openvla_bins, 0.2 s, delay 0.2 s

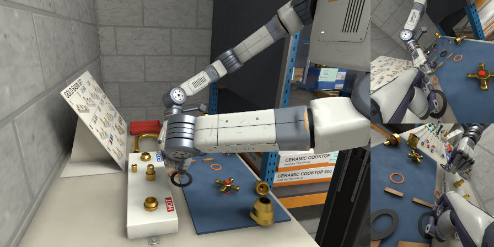R -34 129 824, -2 94 35, -5 35 -94, 3, tips 18 34 107, 18 61 108, 6 43 74, -10 40 66, -21 39 60. L -13 136 649, -8 85 52, 9 52 -85, 0, tips 17 -36 107, 19 -55 108, 6 -43 69, -10 -40 62, -21 -40 56. Base. Camera 416, 2 -94 -35

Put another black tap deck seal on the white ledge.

128 128 128 128 128 128 0 128 130 128 128 128 128 128 128 128 128 128 128 128 128 128 114 127 106 152 109 127 0 128 128 128 128 128 128 128 128 128 128 128 128 128 128 128 128 128 128
